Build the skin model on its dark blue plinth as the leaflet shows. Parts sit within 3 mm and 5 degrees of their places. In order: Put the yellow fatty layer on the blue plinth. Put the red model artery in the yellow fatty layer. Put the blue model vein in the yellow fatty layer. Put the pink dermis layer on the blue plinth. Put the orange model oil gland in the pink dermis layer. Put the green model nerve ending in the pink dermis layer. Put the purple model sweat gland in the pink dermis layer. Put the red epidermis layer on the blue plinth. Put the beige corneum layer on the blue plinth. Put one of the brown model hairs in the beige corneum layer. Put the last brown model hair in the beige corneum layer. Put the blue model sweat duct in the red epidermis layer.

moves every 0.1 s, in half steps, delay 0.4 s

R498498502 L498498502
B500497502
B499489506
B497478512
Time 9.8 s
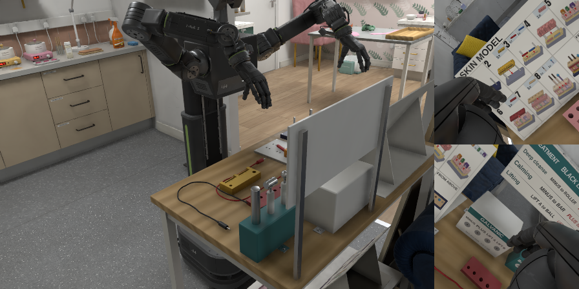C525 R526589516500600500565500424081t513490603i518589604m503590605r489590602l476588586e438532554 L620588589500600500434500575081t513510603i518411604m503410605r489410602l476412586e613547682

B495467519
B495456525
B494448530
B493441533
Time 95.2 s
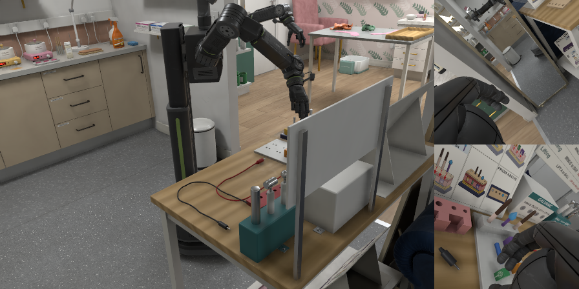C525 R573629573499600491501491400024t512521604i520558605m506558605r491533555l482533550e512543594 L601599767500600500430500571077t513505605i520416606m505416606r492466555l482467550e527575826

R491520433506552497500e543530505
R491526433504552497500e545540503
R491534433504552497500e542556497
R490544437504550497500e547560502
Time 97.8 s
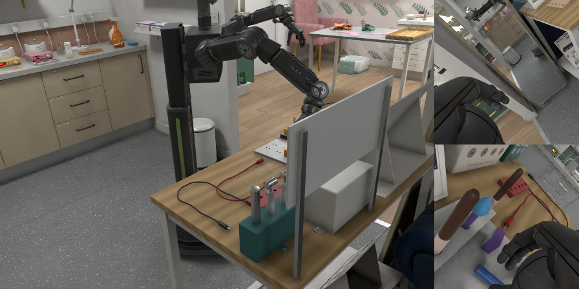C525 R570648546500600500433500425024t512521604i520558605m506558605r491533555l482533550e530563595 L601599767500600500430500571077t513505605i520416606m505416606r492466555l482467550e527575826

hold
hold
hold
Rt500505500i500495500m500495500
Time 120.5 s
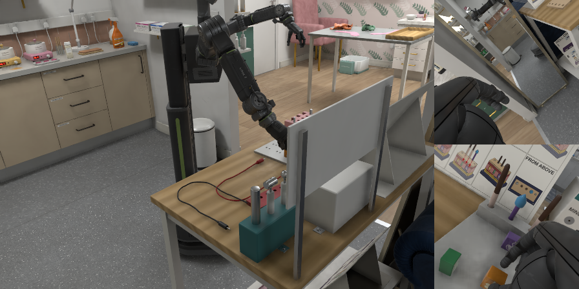C525 R555647545519596519572499430010t513523605i513553606m505537563r492534556l482533551e494549586 L601599767500600500430500571077t513505605i520416606m505416606r492466555l482467550e527575826

Rt501507498i502492497m500500498r500500498l500500499
Rt501512496i502488495m500500497l501500498
R498492502t501514496i502488495r500500497
R499464506t501514496i502487495m500500497l501500498
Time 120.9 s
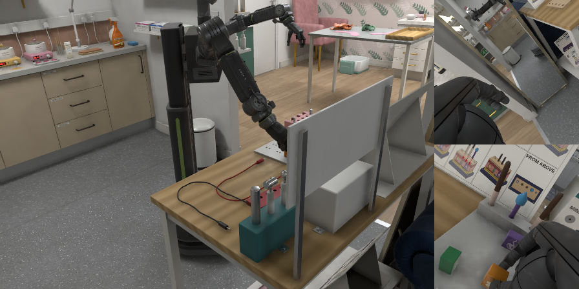C525 R555647545519596518571499430006t512525605i513550607m505537563r492534556l482533551e494549586 L601599767500600500430500571077t513505605i520416606m505416606r492466555l482467550e527575826

R505432515m500500497r500500498l500500498
R515408542r500500498l500500498
R526400571500502500500m500500497r500500498l500500498
R538408599
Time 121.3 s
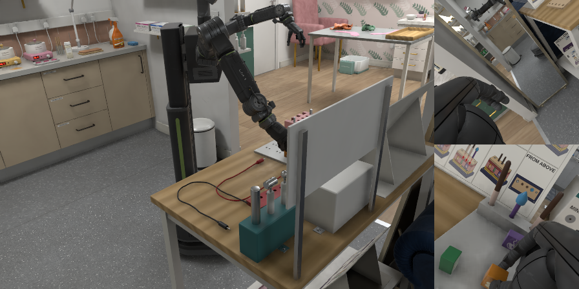C525 R555647545519596518572499430005t513525605i514549606m505537560r492534554l483533549e494548586 L601599767500600500430500571077t513505605i520416606m505416606r492466555l482467550e527575826

R543424615t502513496m500500497r500500498l500500498
R549442628502502500500
R552456633
R555464639502502500500t503513496m500501498r500501498l500501498e454528477
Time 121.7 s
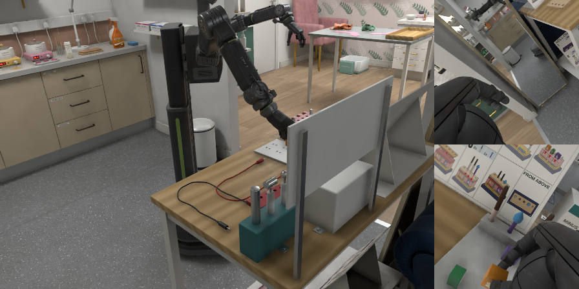C525 R559632553519597518571499429005t512525605i515549606m505537556r492534551l482533546e495536594 L601599767500600500430500571077t513505605i520416606m505416606r492466555l482467550e527575826

R555468639500502500500
R557476641
R557484639500502500500e537532480
R551502629502502500500r499501499l500501499e555542477
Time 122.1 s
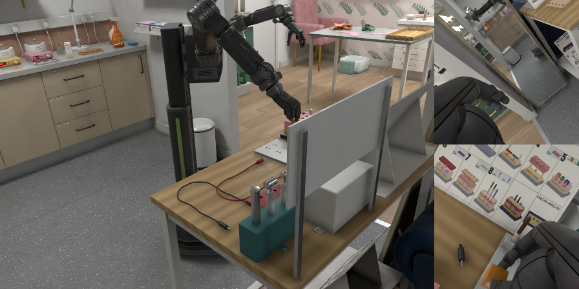C525 R567624573519596518570500428005t513526604i515549606m505537554r492534549l482533545e483537593 L601599767500600500430500571077t513505605i520416606m505416606r492466555l482467550e527575826

R545520612e565550475
R532538584502502498500e561556474
R519546554
R508536527
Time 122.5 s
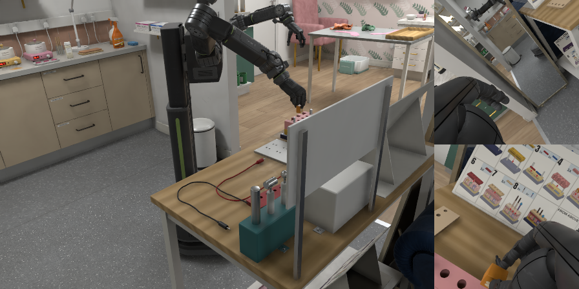C525 R576621594519597517569500427005t514525604i515549606m505538553r492535548l482534543e488541590 L601599767500600500430500571077t513505605i520416606m505416606r492466555l482467550e527575826

hold
R499508504
hold
hold
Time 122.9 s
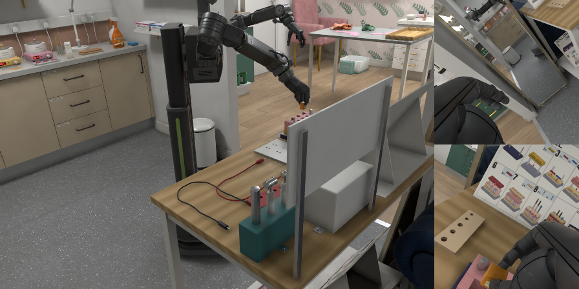C525 R580627605519597517568500427005t514525604i515549606m505538553r491535547l482535543e496549586 L601599767500600500430500571077t513505605i520416606m505416606r492466555l482467550e527575826

hold
hold
hold
R498500498500502500500
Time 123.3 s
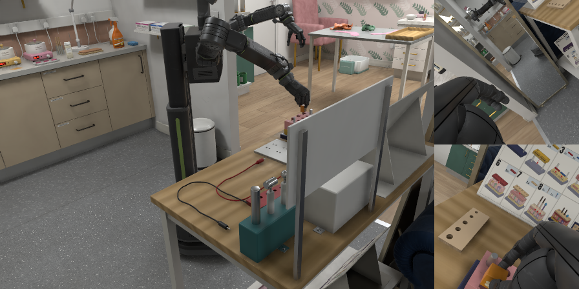C525 R581629606520596518568499427005t514525604i515549606m505538553r491535547l482535543e496550586 L601599767500600500430500571077t513505605i520416606m505416606r492466555l482467550e527575826

R497504496500504502500
R497510496501504504500
R497512496
R498514498
R498514500
R498514500
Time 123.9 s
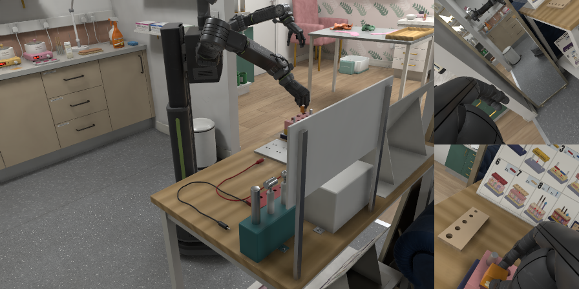C525 R581630605519597518567500426005t514525604i515549606m505538553r491535547l482535543e497551586 L601599767500600500430500571077t513505605i520416606m505416606r492466555l482467550e527575826

R498514500
R498514500
R496514501
R498510500
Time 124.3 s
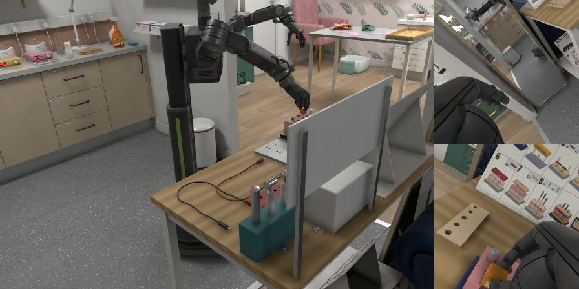C525 R581632605518597518567501425005t514525604i515549606m505538553r491535547l482535543e498552585 L601599767500600500430500571077t513505605i520416606m505416606r492466555l482467550e527575826

hold
hold
hold
hold
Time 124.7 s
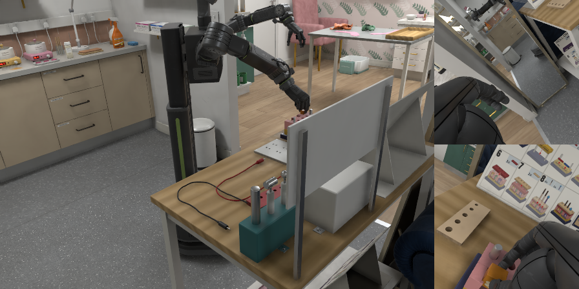C525 R581634605518597518567501425005t514525604i515549606m505538553r491535547l482535543e498554584 L601599767500600500430500571077t513505605i520416606m505416606r492466555l482467550e527575826

Rt501507498i500494498
Rt499500500i500499500
Rt500499500i500501500
Rt500498500i500502500
Ri500502500
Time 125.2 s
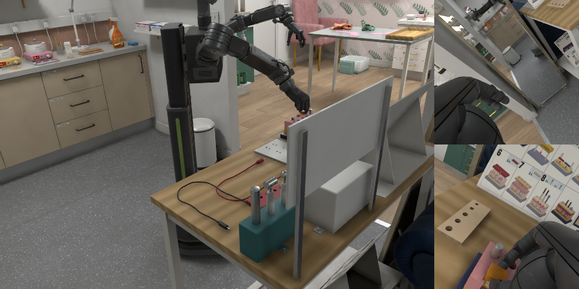C525 R581635605518597518567501425005t514525605i514549606m505538553r491535547l482535543e498555584 L601599767500600500430500571077t513505605i520416606m505416606r492466555l482467550e527575826

Rt500498500i500503500
Rt500496500i499508500m500499503r500499503l500499503
Rt500497500i499508499m500499506
Rt499500500i498508499m500499507r501498504l501498505
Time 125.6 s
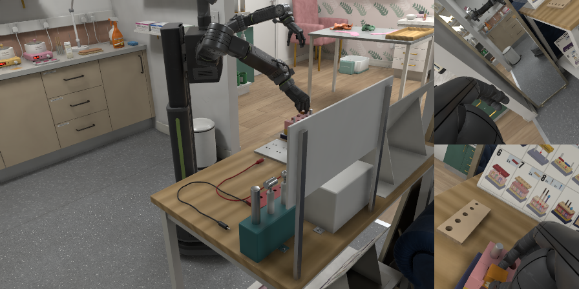C525 R581635605518597518567501425009t513523605i514551606m505538553r491535547l482535543e498555584 L601599767500600500430500571077t513505605i520416606m505416606r492466555l482467550e527575826

Ri499503500m500500506r500500505l500500503
Ri499499500m500500504r500500504
Rl500500501
Ri500497500r500500502l500500501
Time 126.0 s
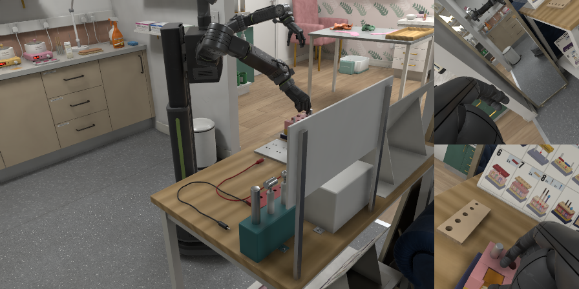C525 R581635605518597518567501425015t513520605i513559605m505536559r492534551l482533547e498555584 L601599767500600500430500571077t513505605i520416606m505416606r492466555l482467550e527575826

Rm500500501
Rl501500501
hold
hold
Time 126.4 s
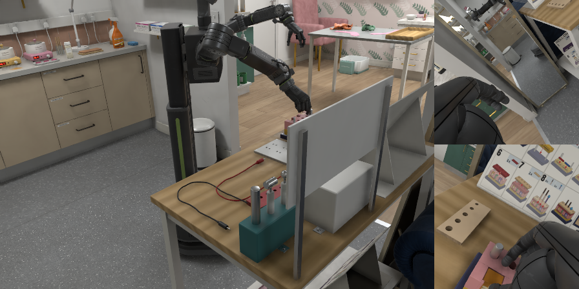C525 R581635605518597518567501425013t512522605i513557605m505536562r492534555l482534549e498555584 L601599767500600500430500571077t513505605i520416606m505416606r492466555l482467550e527575826

R492478489500510500500t500494500i500505500l500500501
R486458476500522500500i500506500e485468510
R481452460500536498500l500499501e482464513
R476462449500544500500
R475476443500550500500
R476486441500552500500
R476494439500552500500
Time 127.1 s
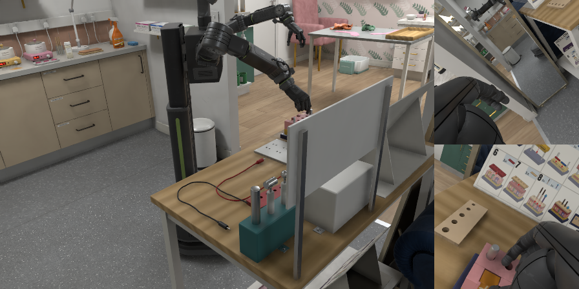C525 R580630602520597516560501420020t512516605i513562605m505536562r492534555l482533550e496551585 L601599767500600500430500571077t513505605i520416606m505416606r492466555l482467550e527575826

R476496439498552500500
R474498439498552500500e506498501
R474498441498552500500e508498501
R474500441500552500500e511498502
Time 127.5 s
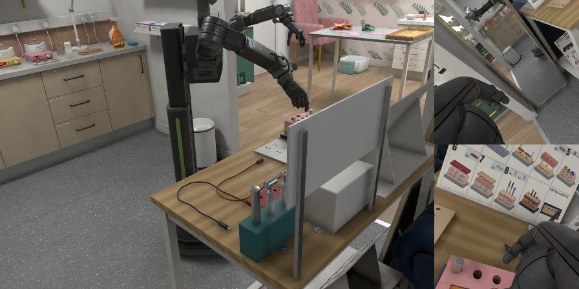C525 R577627594523597511540501408021t512516605i513563605m505536562r492534555l482533550e494549586 L601599767500600500430500571077t513505605i520416606m505416606r492466555l482467550e527575826

R474500441500552500500e517488507
R474502441500552500500e525480514
R474504441498552500500e527480514
R476506441498552500500e531482515
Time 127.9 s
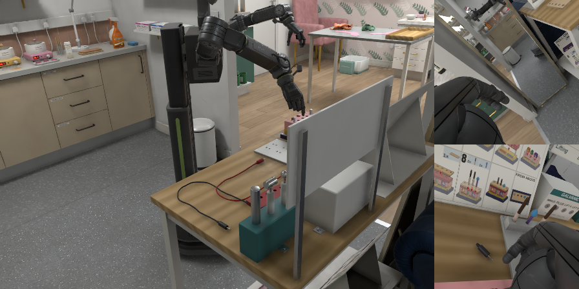C525 R573627585526597504513501401021t512516605i513563605m505536562r492534555l482533550e495549586 L601599767500600500430500571077t513505605i520416606m505416606r492466555l482467550e527575826

R476506441498552500500e535484517
R476512441498552498500e534490513
R476516441498552498500e541494514
R476526441500552500500e546502511
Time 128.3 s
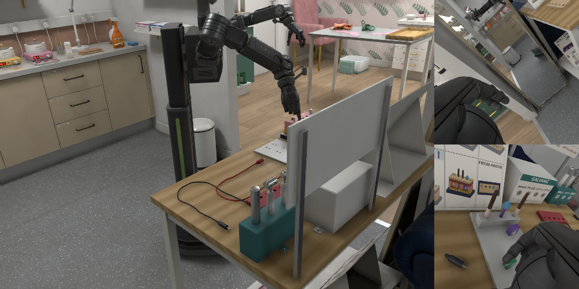C525 R569628574526597496481501402021t512516605i513563605m505536562r492534555l482533550e498546588 L601599767500600500430500571077t513505605i520416606m505416606r492466555l482467550e527575826

R477536443500550500500e548514506
R480552453500542500500
R484560464498530500500
R488550478498518500500
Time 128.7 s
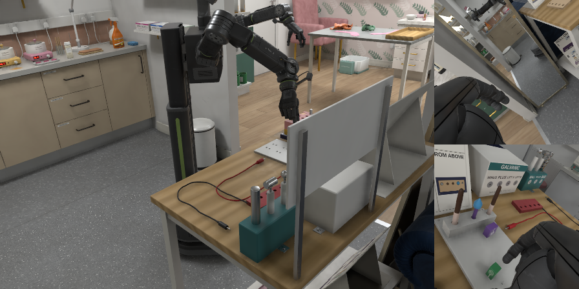C525 R566631564524596489455501411021t512516605i513563605m505536562r492534555l482533550e504545590 L601599767500600500430500571077t513505605i520416606m505416606r492466555l482467550e527575826

hold
hold
hold
hold
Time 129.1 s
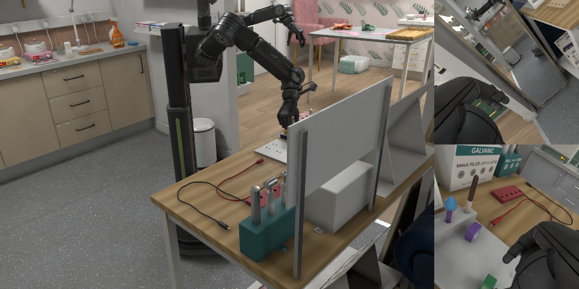C525 R563639558521596484439501421021t512516605i513563605m505536562r492534555l482533550e510550589 L601599767500600500430500571077t513505605i520416606m505416606r492466555l482467550e527575826

hold
hold
hold
R498512502500504500500t500506500i500495500
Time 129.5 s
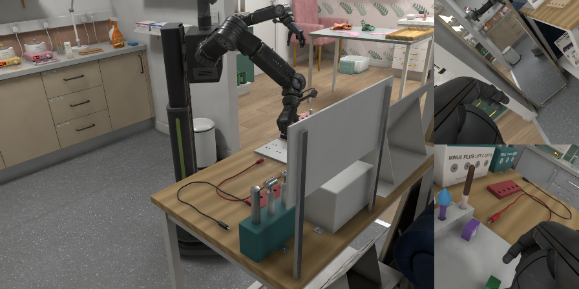C525 R563641557521596484437500422021t512516605i513563605m505536562r492534555l482533550e510551589 L601599767500600500430500571077t513505605i520416606m505416606r492466555l482467550e527575826

R498526502500506500500
R498536502t500506500i500495500
R498534500t500505500i500495500
R498524500t500505500i500495500
Ri500495500
Rt500505500i500494500
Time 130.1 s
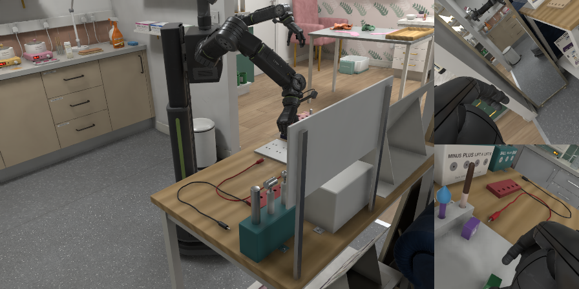C525 R563644557520596483436500423014t512521605i513559605m505536562r492534555l482533550e512553589 L601599767500600500430500571077t513505605i520416606m505416606r492466555l482467550e527575826

Rt500505500i500495500
Rt500505500i501494500
Rt501504499i501496499
Rt501508497i502491497m500500498r500500498l500500498
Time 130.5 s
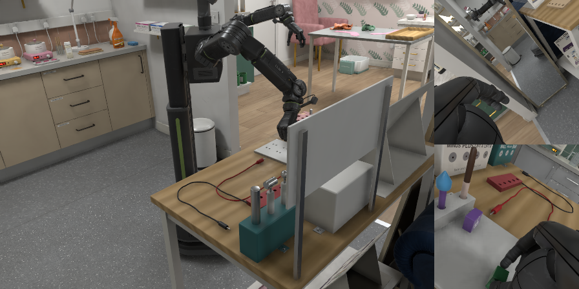C525 R563647557520596483435500424007t513525605i513554606m505536562r492534555l482533550e513555588 L601599767500600500430500571077t513505605i520416606m505416606r492466555l482467550e527575826

Rt501513495i502487495m500500497l501500498
Rr500500497
R498498500t501514496i502487496m500500497l501501498
Rm500500497r500500498
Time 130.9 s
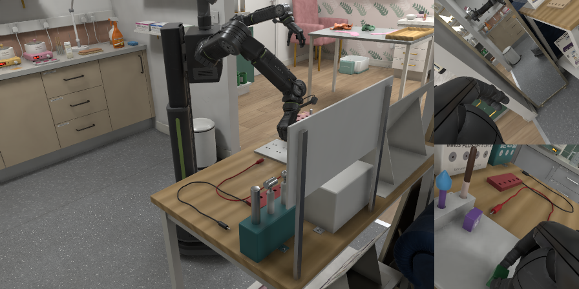C525 R563647557521596483435500424004t513527605i513552606m505536562r492534555l482533550e513555588 L601599767500600500430500571077t513505605i520416606m505416606r492466555l482467550e527575826

R500498500r500500498l500500498
hold
Rt502513496m500500497r500500498l500500498
hold
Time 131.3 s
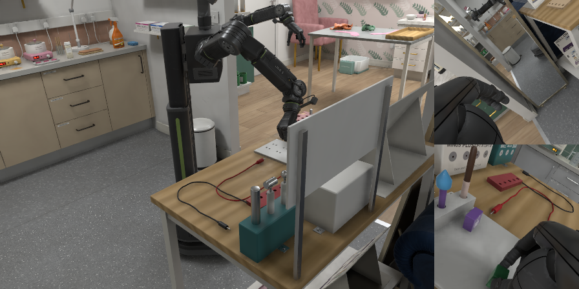C525 R563647557521596483435500424003t512528605i514551606m505537559r492534553l483533547e513555588 L601599767500600500430500571077t513505605i520416606m505416606r492466555l482467550e527575826

Rr500500498l500501498
Rm500500498r500501498
hold
R498480502500498500500
